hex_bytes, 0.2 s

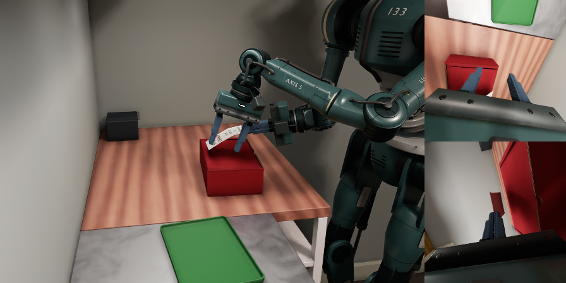R 94 362 1090, -97 22 10, 22 98 -3, 0. L 33 355 965, -32 95 -3, -94 -33 -10, 57. Base. Camera 508, 0 34 94, 100 0 0

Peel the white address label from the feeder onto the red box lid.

7FB7FF803800800800FFE8008008008008008007C5800800800
